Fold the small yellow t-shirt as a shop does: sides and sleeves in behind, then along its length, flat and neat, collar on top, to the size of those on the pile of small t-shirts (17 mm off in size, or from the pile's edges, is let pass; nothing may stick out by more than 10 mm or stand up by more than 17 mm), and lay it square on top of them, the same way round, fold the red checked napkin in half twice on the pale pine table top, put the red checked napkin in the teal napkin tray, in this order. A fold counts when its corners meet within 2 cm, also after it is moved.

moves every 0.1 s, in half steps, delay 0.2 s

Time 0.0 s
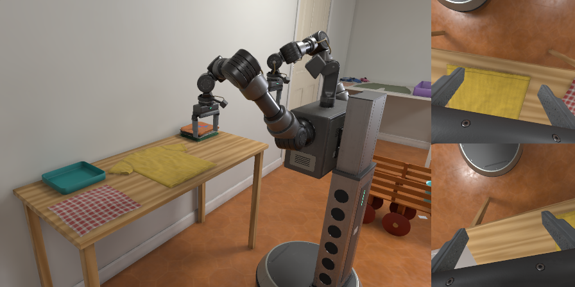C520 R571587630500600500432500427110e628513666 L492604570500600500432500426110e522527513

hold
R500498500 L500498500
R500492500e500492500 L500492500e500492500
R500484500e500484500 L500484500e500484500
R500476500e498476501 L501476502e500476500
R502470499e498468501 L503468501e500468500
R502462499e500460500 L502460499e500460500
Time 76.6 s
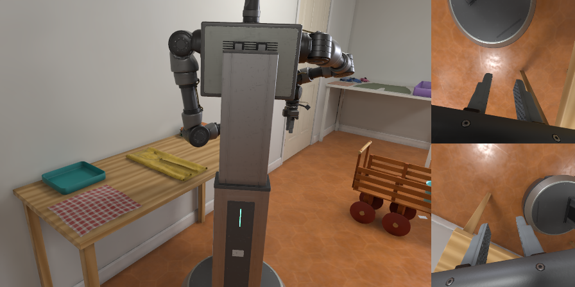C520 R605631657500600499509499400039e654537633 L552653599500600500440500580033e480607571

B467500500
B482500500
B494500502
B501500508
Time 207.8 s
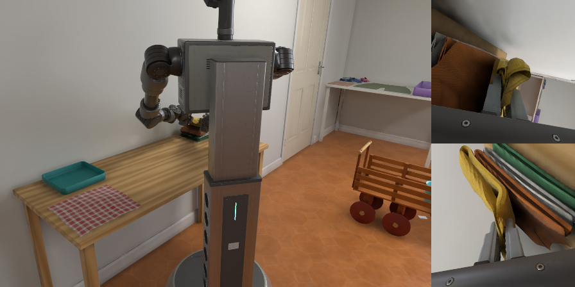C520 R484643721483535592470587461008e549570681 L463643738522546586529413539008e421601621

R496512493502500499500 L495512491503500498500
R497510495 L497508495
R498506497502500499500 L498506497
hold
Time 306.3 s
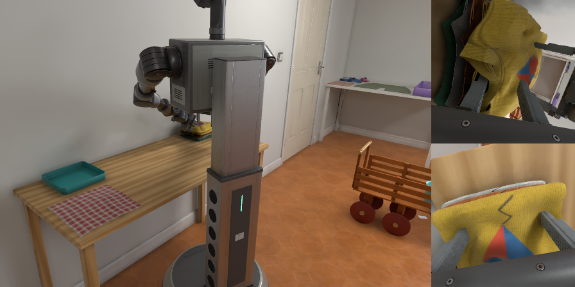C520 R487652749500600500579500439107e524600680 L472650726537561571537421549044e414578631

L493506492
L493506492
L493504495
L495504496
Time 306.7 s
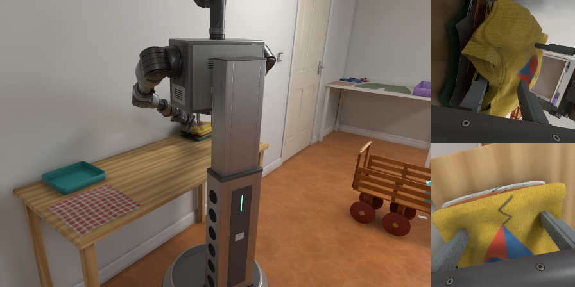C520 R487652749500600500579500439107e524600680 L471650725537560571537421549044e412578630

L495504496
hold
hold
hold
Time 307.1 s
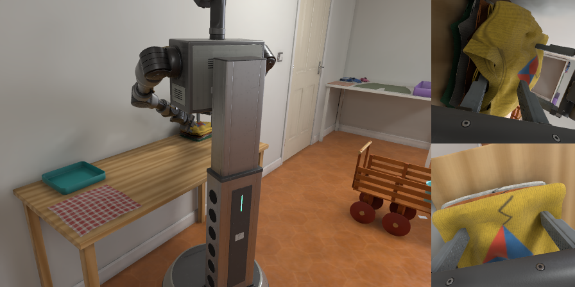C520 R487652749500600500579500439107e524600680 L471650724537561571537421549044e412578630

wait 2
R500502500
R500504500
R501506502
R501506502
R501504502
R501504502
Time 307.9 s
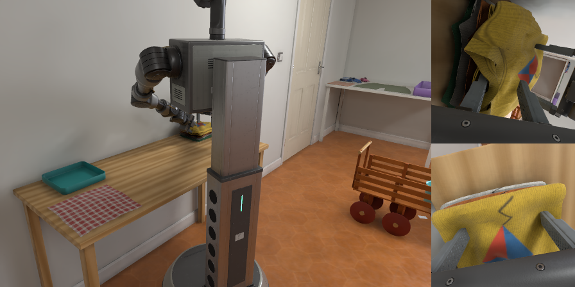C520 R488653749500600500579500439107e524600680 L471650724537561571537421549044e412578630

R502504503
R503502505
hold
R504504503
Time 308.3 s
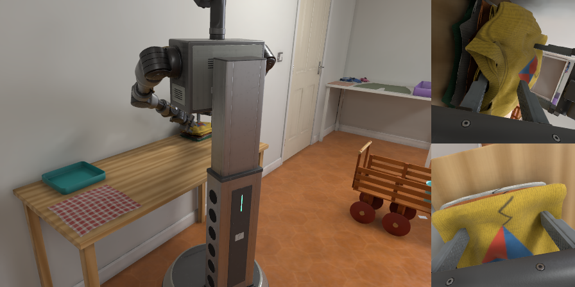C520 R488653749500600500579500439107e524600680 L471650724537561571537421549044e412578630

R505504504
R505504504
R504502507
R504502507
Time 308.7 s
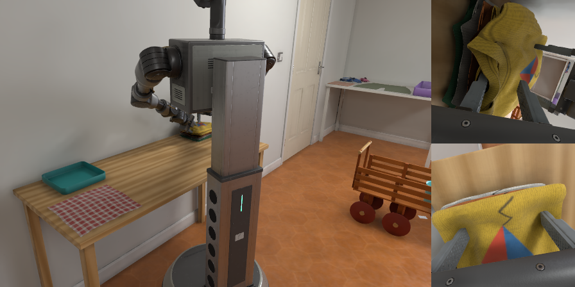C520 R489654750500600500579500439107e524599681 L470650724537561571537421549044e412578630

R504502507
R504502507
R504502507
R506502506
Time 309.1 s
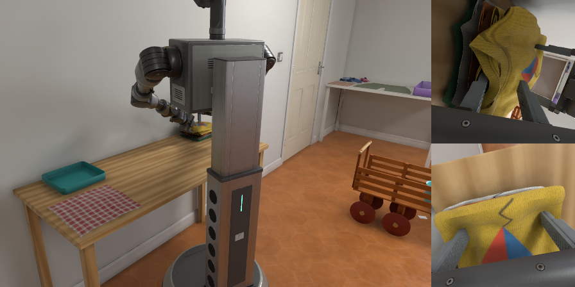C520 R489654751500600500579500439107e524599682 L470650724537561571537421549044e412578630

R506502506
R504500507
R504500507
hold
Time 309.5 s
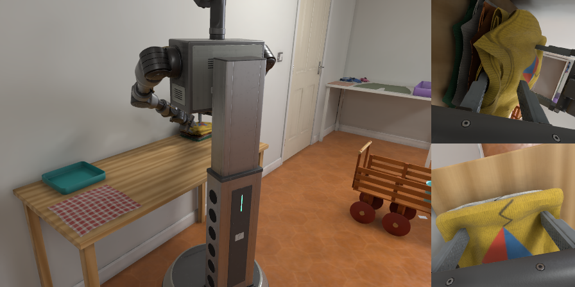C520 R490654752500600500579500439107e524598683 L470650724537561571537421549044e412578630

R502502503
hold
hold
hold
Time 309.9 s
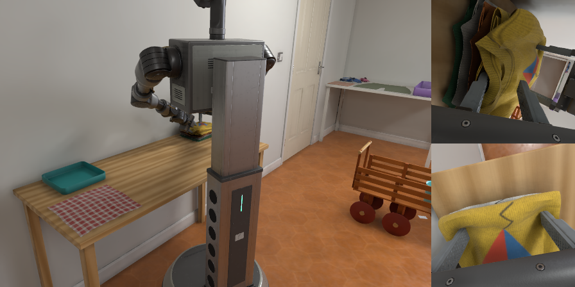C520 R491654753499600500579500439107e524598683 L470650724537561571537421549044e412578630

hold
R500498500
R500494500
R500490500
R500484500
R500480500
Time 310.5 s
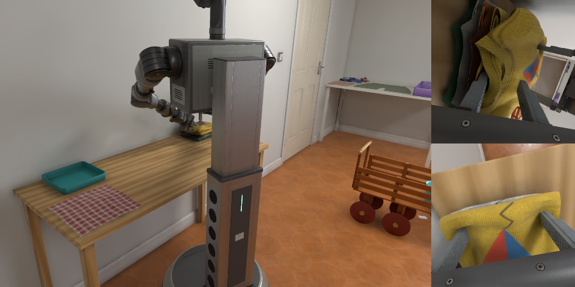C520 R491653753500600500579500439107e525598683 L470650724537561571537421549044e412578630

R502478499
R503478501
R503478501
R501476502
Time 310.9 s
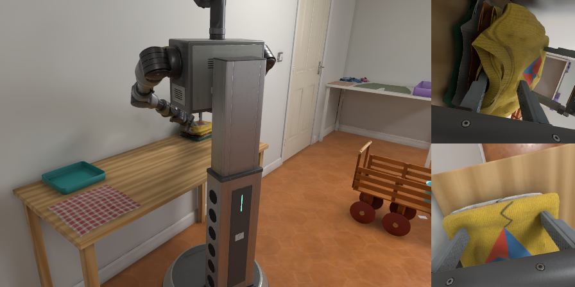C520 R491649753500600500579500439107e525598683 L470650724537561571537421549044e412578630

R501478502
R502478503
R505478504
R506480506
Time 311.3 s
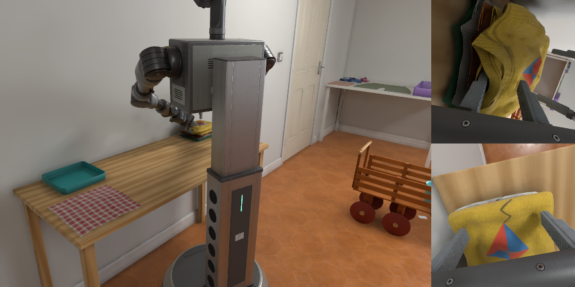C520 R492644753500600500579500439107e525598684 L470650724537561570537421549044e412578630

R506484506
R505488504
R504490503
hold
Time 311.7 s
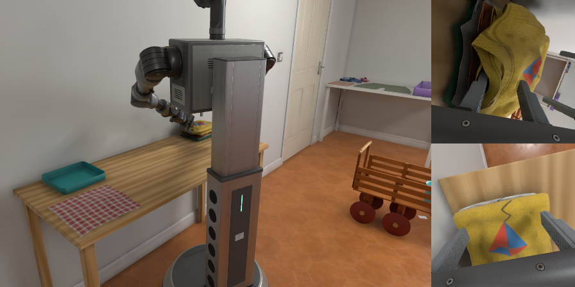C520 R493640754500600500579500439107e525597685 L470651724537561570537421549044e412578630

hold
hold
L500498500
L500494500501500502500
L499490498
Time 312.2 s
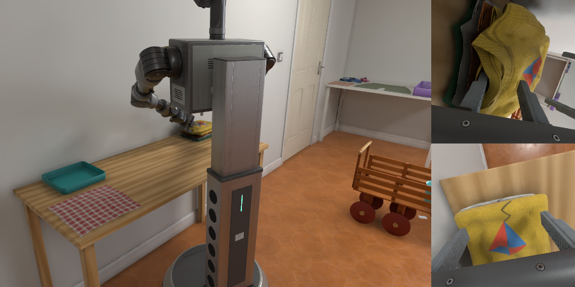C520 R493640755500600500579500439107e525597685 L470650724537561570537421549044e412578630

L498488497502500499500
L496484497503500498500
L495482496503500498500
L493482492505500497500
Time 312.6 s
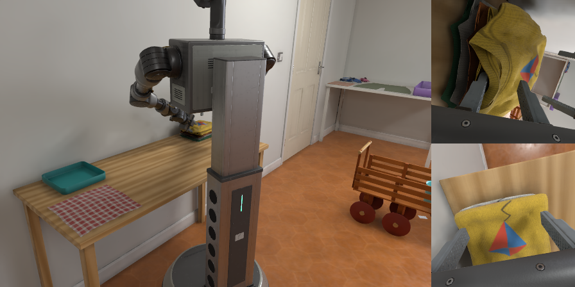C520 R493640755500600500579500439107e525597685 L470648723537560571537420548045e409577629

R500500500502500499500 L491484489506502494500e476496490
L490490485506502494500e474500487
L490492487506500494500e478504485
L490496485506500494500e479510482
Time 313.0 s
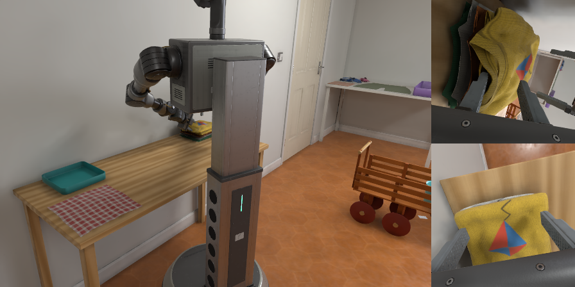C520 R493640755500600501579500439107e525597685 L468645722539556573535418544045e405577627

L488494486508500493500e479508482
L487496484509500495500e479510479
L489496483507500496500
L488498482506500494500
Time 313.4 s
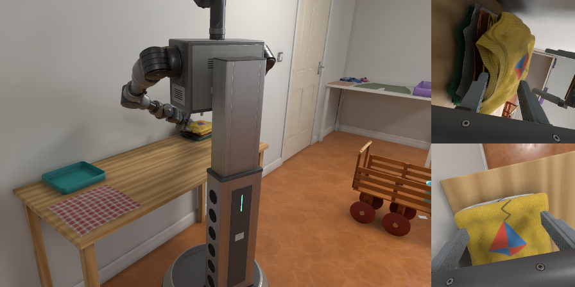C520 R493640755500600500579500439107e525597685 L466644719541551576532414540045e400578624

L486498483506500494500
L486498483507500496500
L486498483505500497500
L488498482504500495500
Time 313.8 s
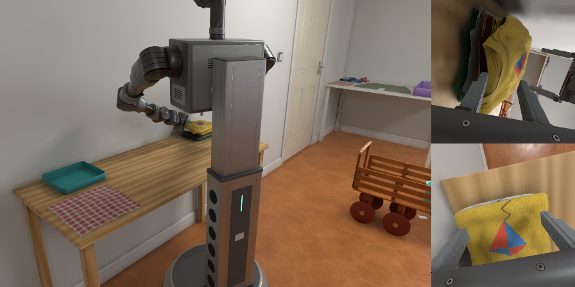C520 R493640755500600500579500439107e525597685 L463643715542546578529412537045e396581619

L486498483504500495500
L488500482
L489500483503500498500
L490500487503500498500
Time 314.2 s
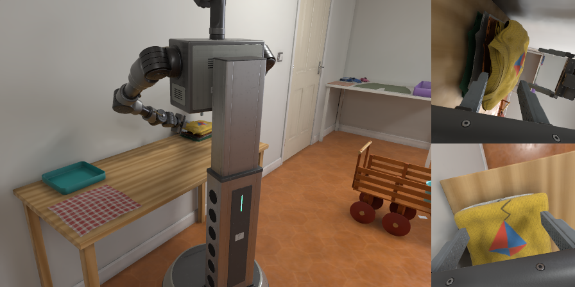C520 R493640755500600500579500439107e525597685 L460643711543543579527410534045e393582615

L491500489503500498500
L492500490
L494500494
hold
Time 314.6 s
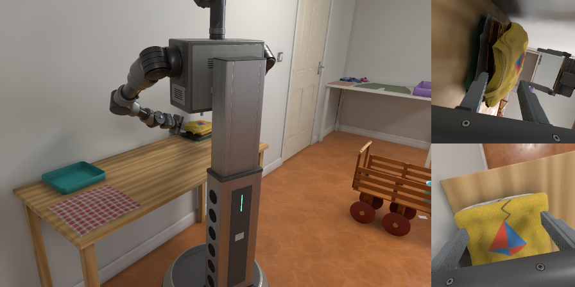C520 R493640755500600500579500439107e525597685 L458643709543541580526409532045e391583613

hold
L500500500
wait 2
L503500496
L506500494502502499500
L510500490501502497500
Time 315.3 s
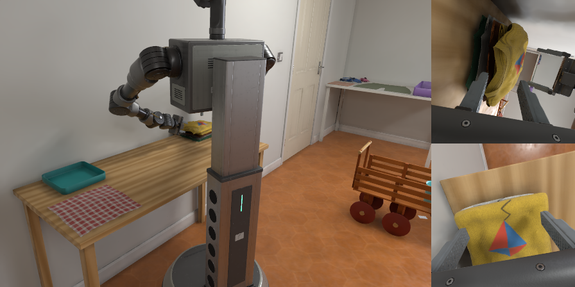C520 R493640755500600500579500439107e525597685 L458643709544541580526409532045e391583612

L512500489501502497500
L516498487
L517500486502502499500
L521500484501504497500
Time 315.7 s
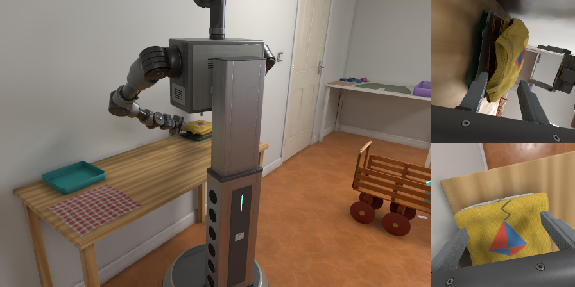C520 R493640755500600500579500439107e525597685 L460643707545540580525408532045e391584612

L523500483501504497500
L524500482503504496500
L526500481503504496500e503506498
L528500480503504496500
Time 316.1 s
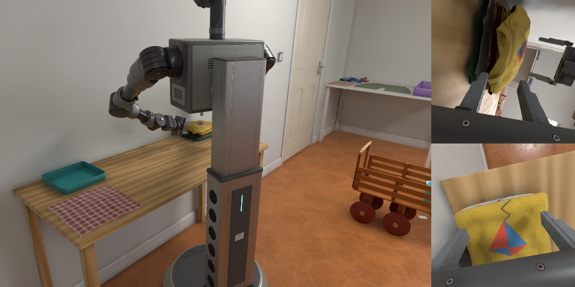C520 R493640755500600500579500439107e525597685 L464643704547538579524408530045e391586610

L529500482501504497500
L530502484500504496500
L531502485502504495500
L533502486503504496500
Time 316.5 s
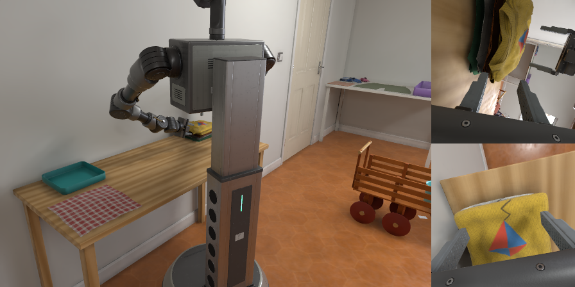C520 R493640755500600500579500439107e525597685 L470643700551536578523407529045e392587610

L538504490503506496500
L541504496503506496500
L541506500503504496500
L538506506503504496500
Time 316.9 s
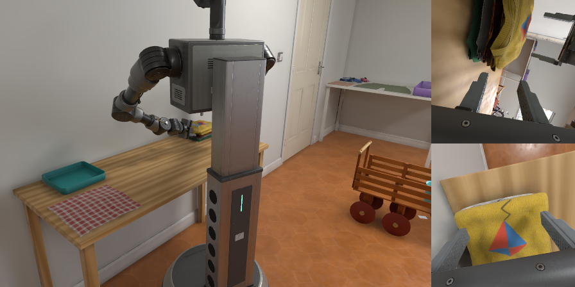C520 R493640755500600501579500439107e525597685 L477644697555533577521406527045e396590610

L534506511503506496500
L529504516
L525504520
L523506526
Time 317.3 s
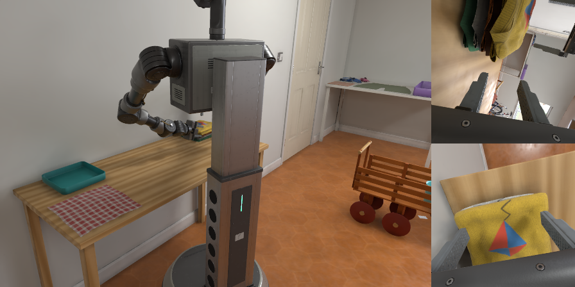C520 R493640755500600501579500439107e525597685 L485645699558531575519405524045e402593612

L522506527e533498523
L521504525
L516502521
L508502514
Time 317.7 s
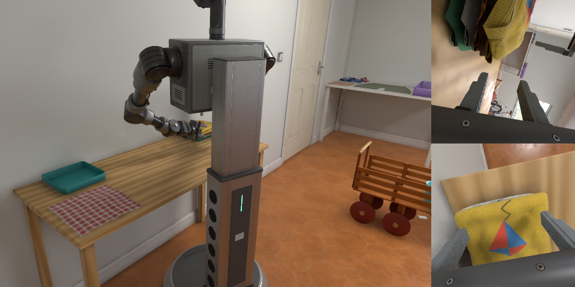C520 R493640755500600501579500439107e525597685 L490646704558531575519405524045e409593616

L502500508
L497500506
L493500508
L491500509
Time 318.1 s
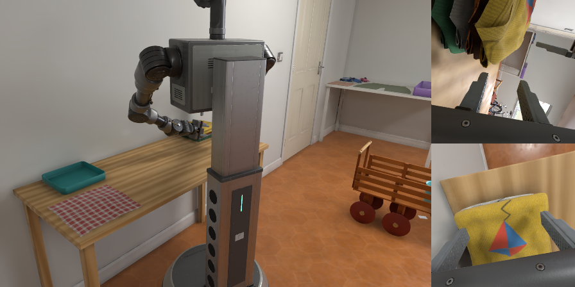C520 R493640755500600500579500439107e525597685 L491647707558531575519405524045e411593618

L493500508
L493500508
L492500507
L494498506
